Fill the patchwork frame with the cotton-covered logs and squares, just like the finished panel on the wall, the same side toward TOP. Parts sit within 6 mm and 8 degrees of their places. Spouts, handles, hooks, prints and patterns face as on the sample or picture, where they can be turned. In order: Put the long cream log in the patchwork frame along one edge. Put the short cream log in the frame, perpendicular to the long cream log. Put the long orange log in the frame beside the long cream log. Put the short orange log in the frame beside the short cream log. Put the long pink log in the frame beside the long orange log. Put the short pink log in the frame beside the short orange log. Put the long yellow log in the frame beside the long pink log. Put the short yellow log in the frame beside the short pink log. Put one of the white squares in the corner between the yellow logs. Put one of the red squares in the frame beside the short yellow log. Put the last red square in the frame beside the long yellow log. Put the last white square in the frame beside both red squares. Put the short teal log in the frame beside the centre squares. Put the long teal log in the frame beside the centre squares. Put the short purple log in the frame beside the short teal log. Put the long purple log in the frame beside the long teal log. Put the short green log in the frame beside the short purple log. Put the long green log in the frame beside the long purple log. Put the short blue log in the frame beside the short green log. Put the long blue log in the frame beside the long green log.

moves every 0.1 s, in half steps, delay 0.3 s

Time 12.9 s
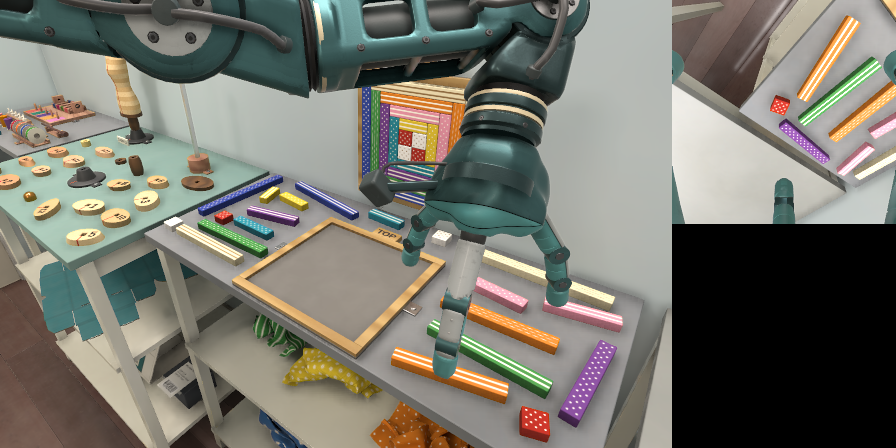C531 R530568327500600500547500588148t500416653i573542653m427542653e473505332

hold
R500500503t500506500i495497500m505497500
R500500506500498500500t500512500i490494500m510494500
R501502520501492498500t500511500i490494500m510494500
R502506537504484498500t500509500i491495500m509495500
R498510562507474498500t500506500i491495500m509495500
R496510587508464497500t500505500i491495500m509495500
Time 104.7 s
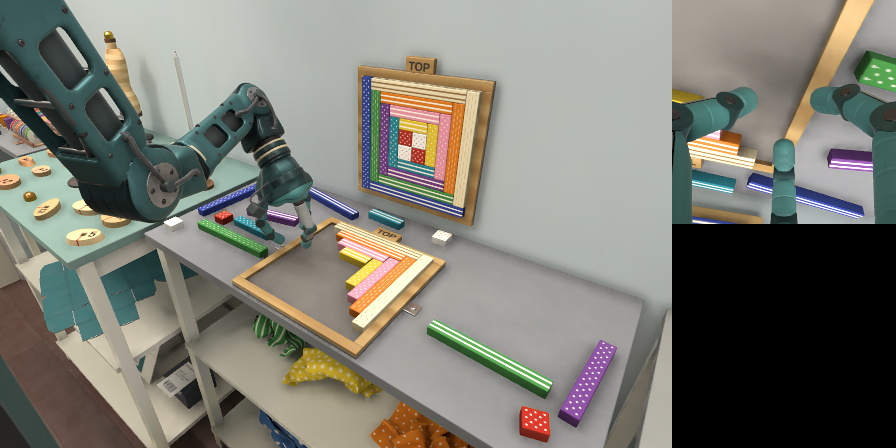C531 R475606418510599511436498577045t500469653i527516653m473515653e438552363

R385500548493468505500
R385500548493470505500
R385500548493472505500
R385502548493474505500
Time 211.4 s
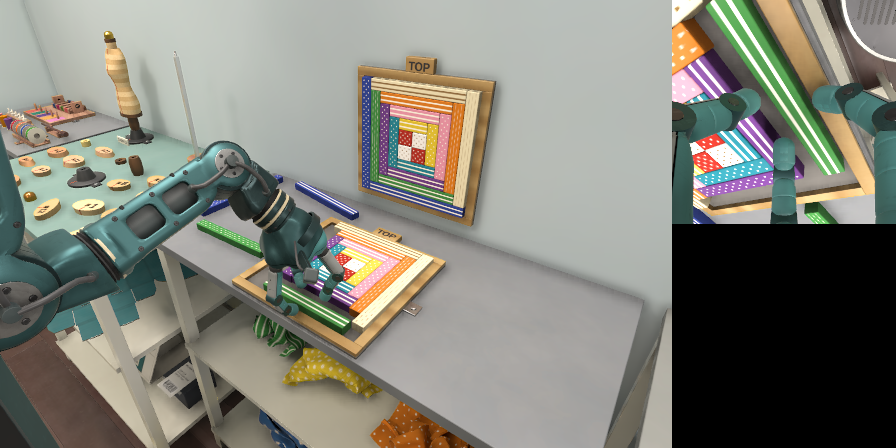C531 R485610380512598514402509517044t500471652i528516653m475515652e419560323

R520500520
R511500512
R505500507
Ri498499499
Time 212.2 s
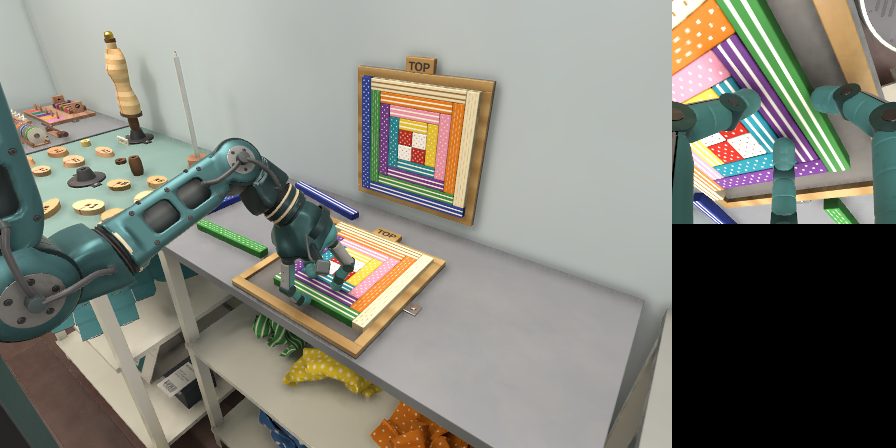C531 R489610385513598516402511517043t500471652i527516653m475515652e423561328

R494500492
R494498492i495497498
R495494493
R496486499499498502500i501500501
R492480506499494502500i502501501
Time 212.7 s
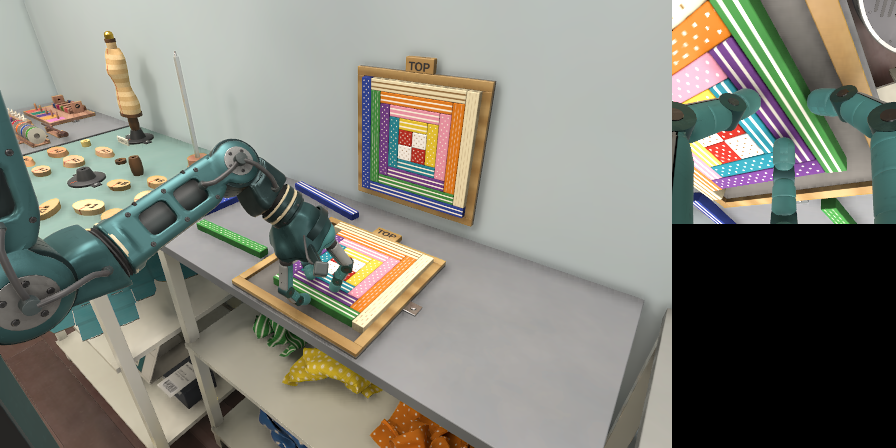C531 R488610384513598516402511517040t500471652i524514652m475515652e422561327

R478482526496484499500
R458490545493472499500t500499500i503502500m499501500
R438496568489458501500
R423498581486450501500t500499500
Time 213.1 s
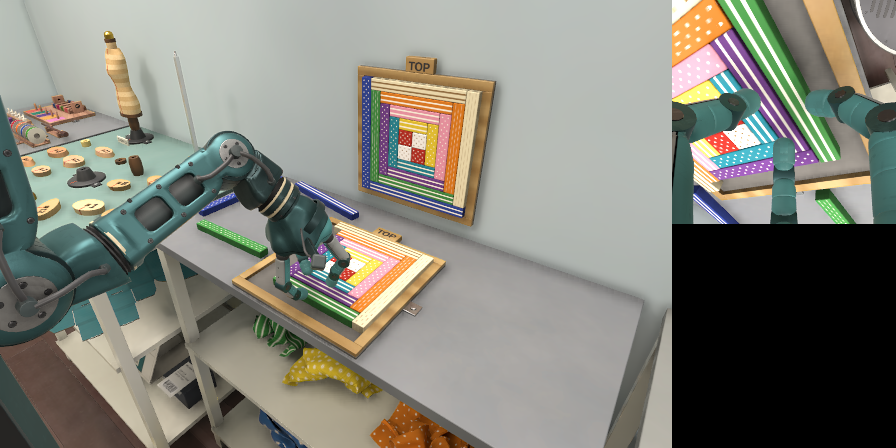C531 R487607385513598516402511514040t500471652i524514652m475515652e422561326

R418500587487444502500
R416500589489442504500
R415500590489442504500
R414500589489442504500
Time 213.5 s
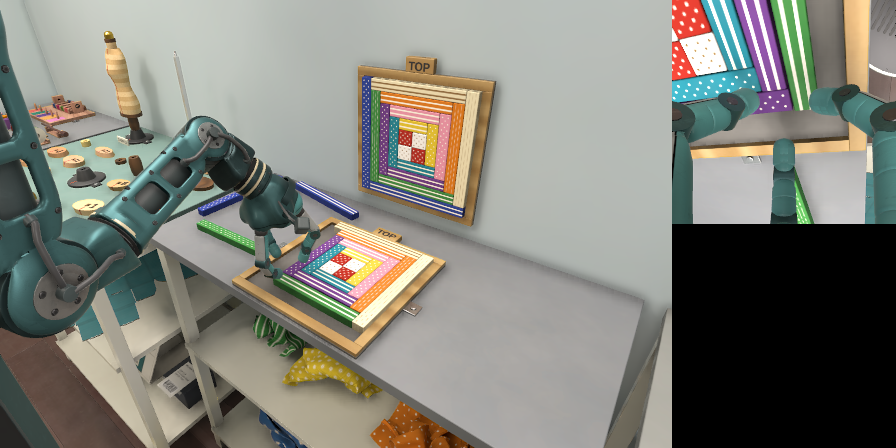C531 R472606399509599510402511481043t500470652i526515652m474515652e426561328

R418502587490444505500
R420504584492446506500
R438510568493458508500
R456512547498470506500
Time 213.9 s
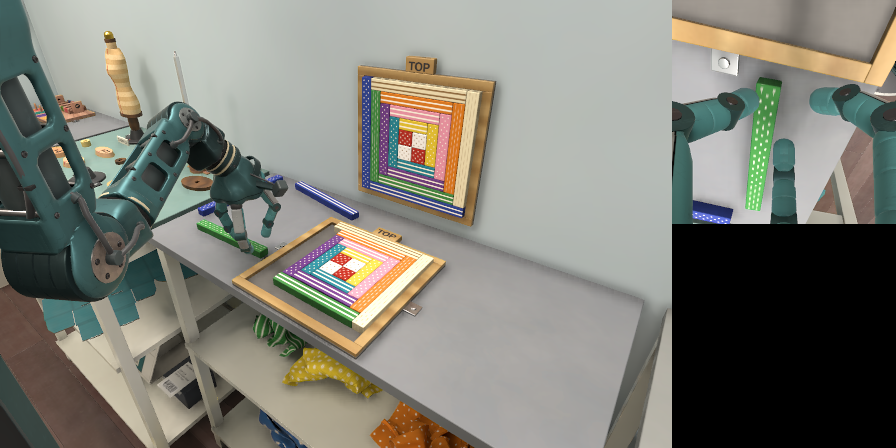C531 R454606418504600504419506442044t500470652i526515652m474515652e430561339

R479510524499484504500
R492508509500494503500
hold
hold
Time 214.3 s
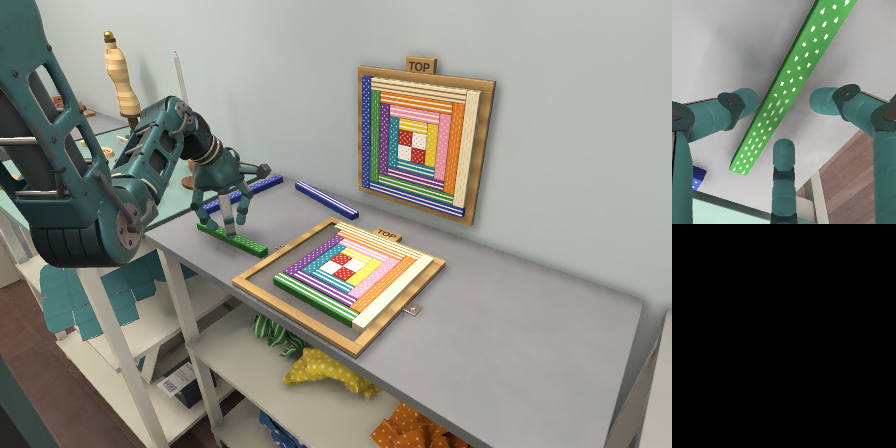C531 R442608430500600500438500421044t500470652i526515652m474515652e429560351

hold
hold
R498502499
R500506497500498500500
R500516497
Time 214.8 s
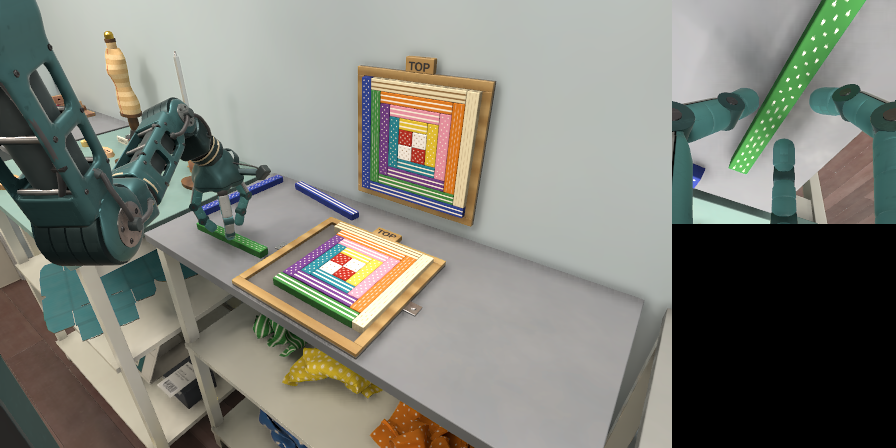C531 R441609431500600500439500421044t500470652i526515652m474515652e429560351

R498522499t500502500i499499500m502499500
R498520499t500505500i494496500m504498500
R500514500501498498500i492495500
R500508500t500505500i497498500m504498500
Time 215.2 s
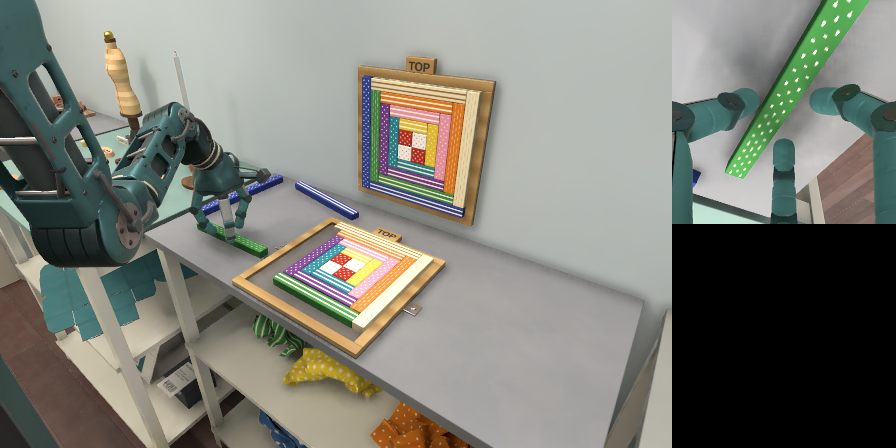C531 R441611430500600500440500420044t500470652i526515652m474515652e429560351

R500502500500500500500t500505500i496498500m504498500
Rt500499500m504498500
Rt500502499i497498499m502499499
R500496500t500506497i493496496m507496496
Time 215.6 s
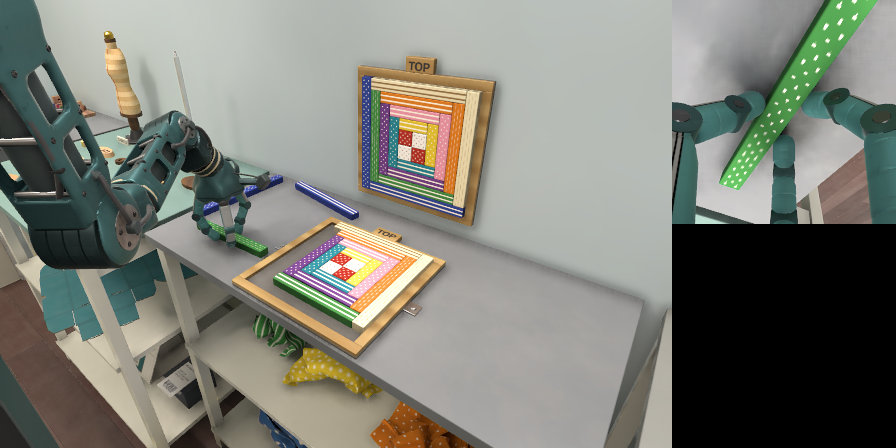C531 R441614430500600500441500420033t500475652i521512652m478513652e429560350

R500490500t500511495i488493494m512493494
R500474500t500512495i488493494
R503460500500504500500t500511496
R511460496500516500500
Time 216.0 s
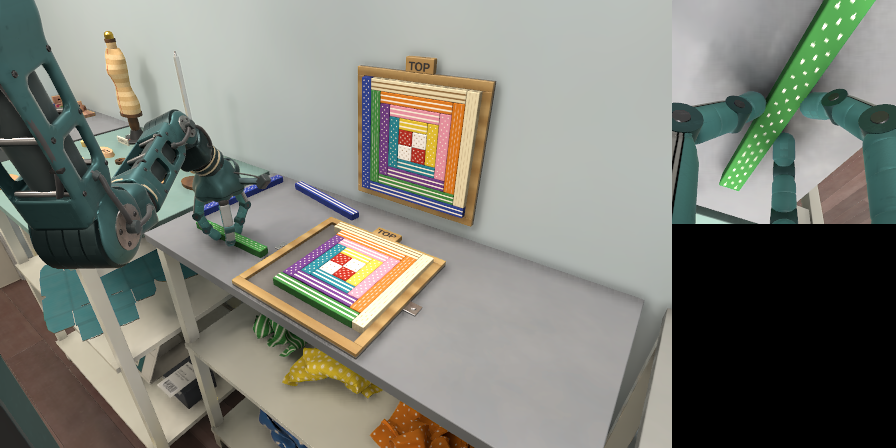C531 R441613430500600500440500420029t500476652i519511651m480511651e429560350

R522472493500528500500i490494496m509494496
R532486488500540500500m509494496
R539494486500550500500
R543498485498556499500
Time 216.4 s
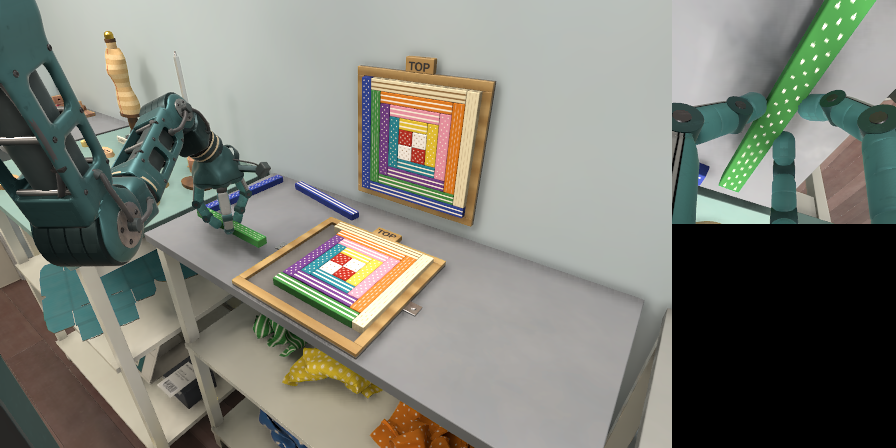C531 R443606430500600500434500425027t500477652i518510651m482511651e429560351

R543500485498556499500i491493495m508494496
R542500486500556500500i491493495m508494496
R543500485500556500500i491493495m508494496
R544500486498556499500i491493495m508494496
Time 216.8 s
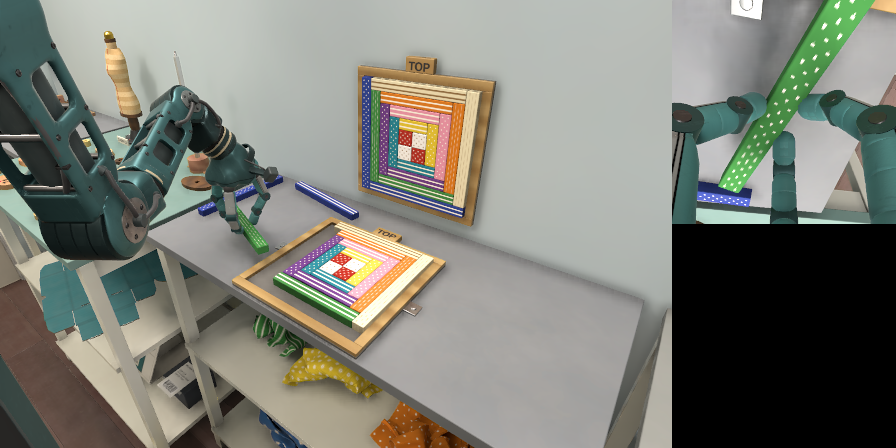C531 R451605427500600500411500454027t500477652i518510651m482511651e430560353

R544500486498556499500i491492495m508493496
R543500485500556500500i491492495m508493496
R543498485500556500500i491492495m508493496
R543500485498554499500t500511495i491492495m508493496
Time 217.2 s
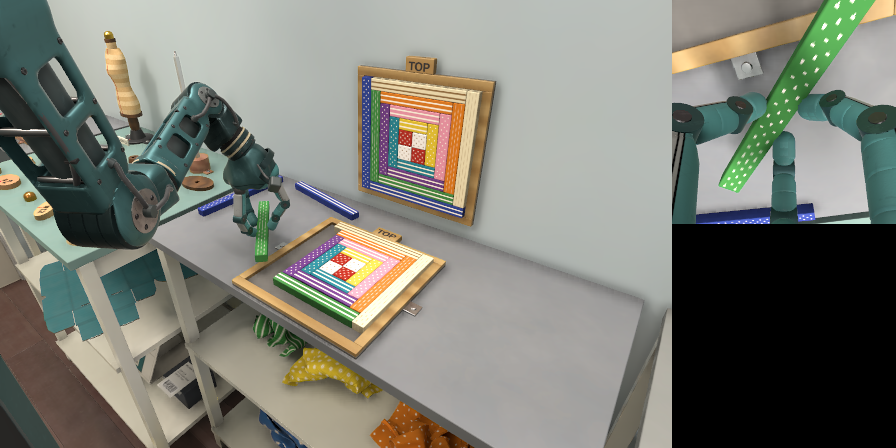C531 R460605424500600500400500494027t500477652i518510651m482511651e432559358

R543500485498554499500i492492495m508493496
R539504486500552500500i492492495m507493496
R537506488500548500500i492492495m507493496
R526510491500534500500i492491495m507493496
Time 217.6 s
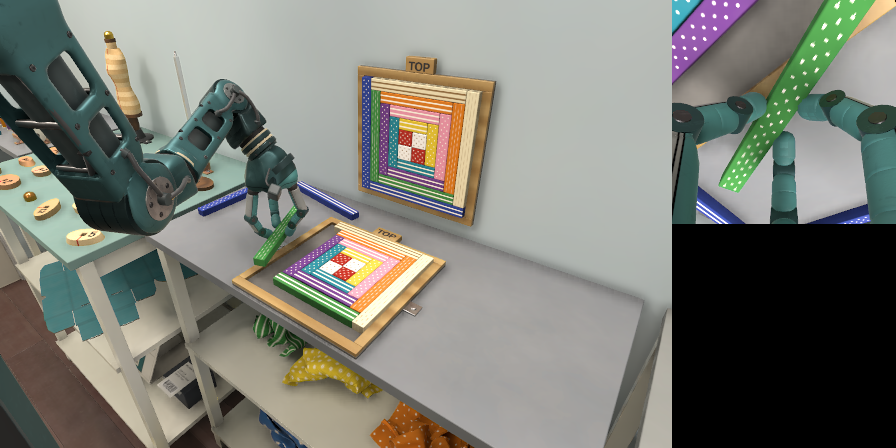C531 R470605421500600500406500535027t500477652i518510651m482511651e436557363

R515512495499520502500i492491495m507493496
R505508497i492491495m507492496
R501504498498502499500i492491495m507492496
Ri492491495m507492496
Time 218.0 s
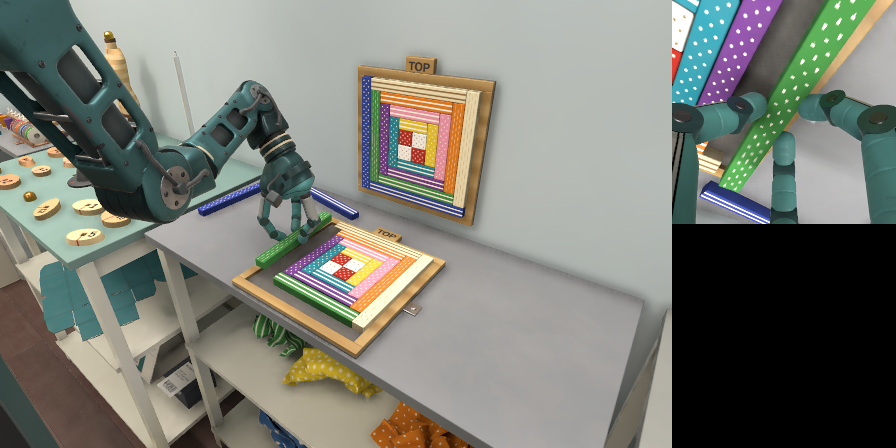C531 R476607418500600500421500561027t500477652i518510651m482511651e440555367

Ri492491495m507492496
Ri492491495m507492496
Ri492491495m507492496
Ri492491496m506492497
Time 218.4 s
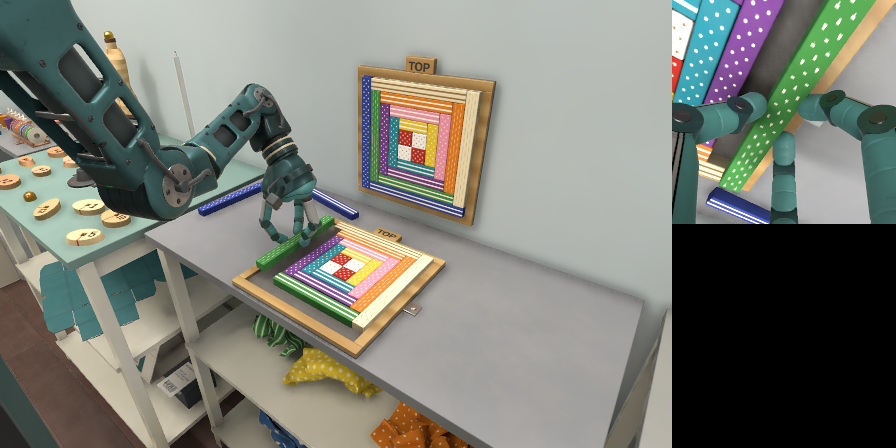C531 R477608418500600500422501563027t500477652i518510651m482511651e441554367

R498500499502500501500i492491496m506492497
Ri493491495m506492496
R498506499t500512495i492490495m507492496
R498512499500502500500i492490495m506492496
R498518499t500511496i493490496m506492497
R498520499t500508497i494493497m505494498
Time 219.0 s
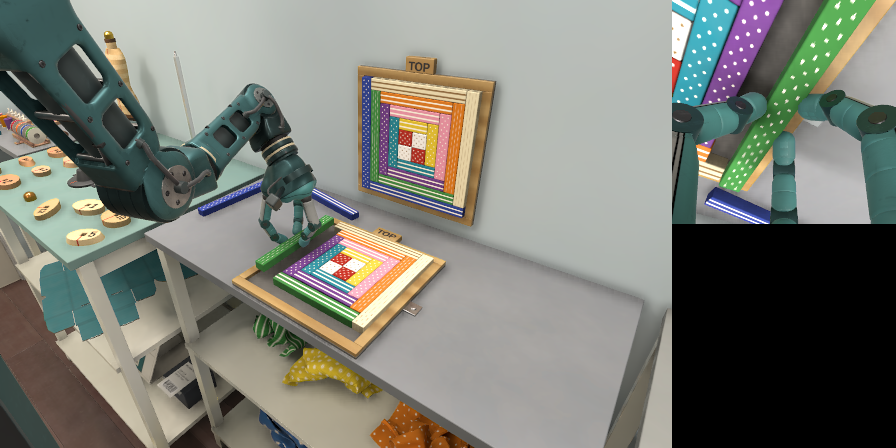C531 R477608418500600500422500563027t500477652i518510651m481511651e441555367

R500514500t500503499i498497499m502498499
Rt500499500i501500500m499500500
Rt500499500
R500500500498500499500t500499500i502501500m498501500
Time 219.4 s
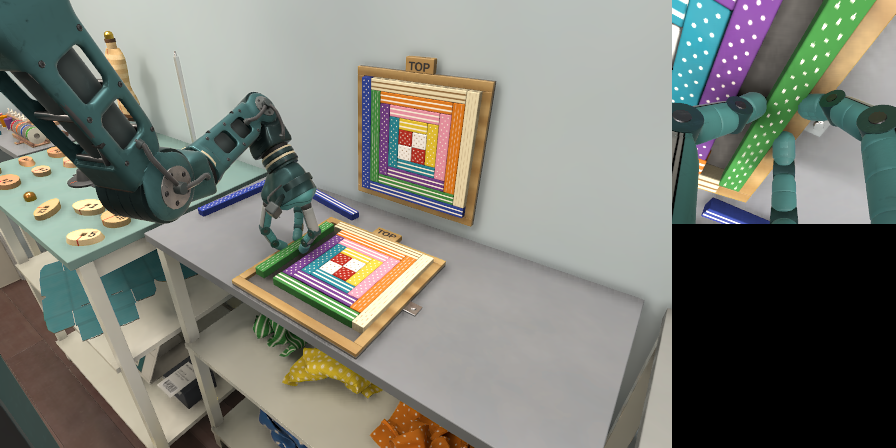C531 R476612418500600500423500564027t500476652i518510651m481511652e440555367

R499498502491500489500t500498500i502501500m498501500
R497494503482500478500t500497500i503502500m496502500
R496494507483498477500
R499496507486498482500i504502500m497502500
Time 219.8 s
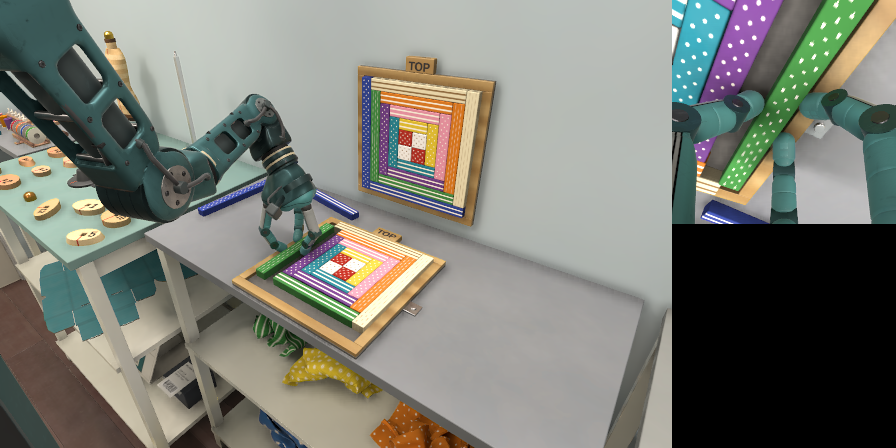C531 R477612418501600499423501564031t500474652i520511652m480512652e440555367

R503498500492500491500t500499500
R508500494t500499500i503502501m498501501
R518500486
R526500483
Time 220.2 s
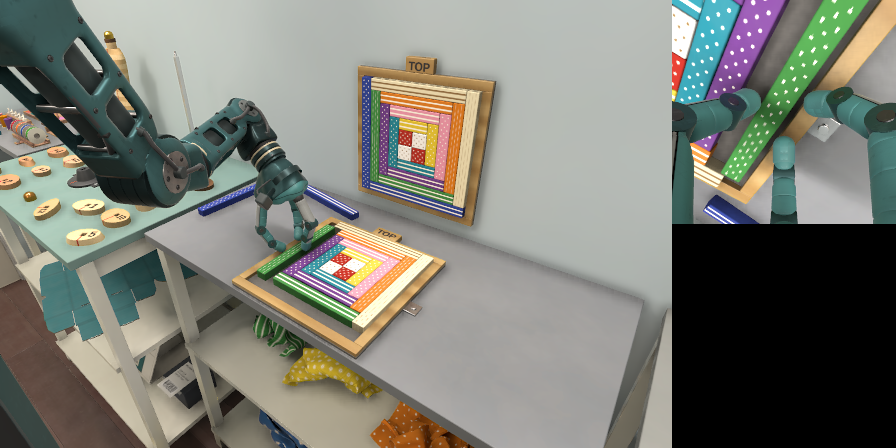C531 R477611419515598488424520562038t500471652i523513652m476514652e438553372

R523500483
R513500488m499500500
R507500495
hold
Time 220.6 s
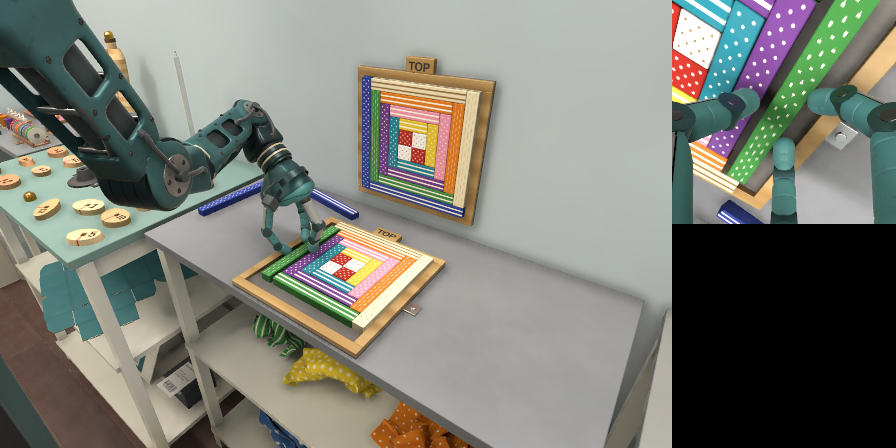C531 R481611416516598488424520562042t500470652i525515652m475515653e439553371

hold
R499500502
R493500505
R492498506
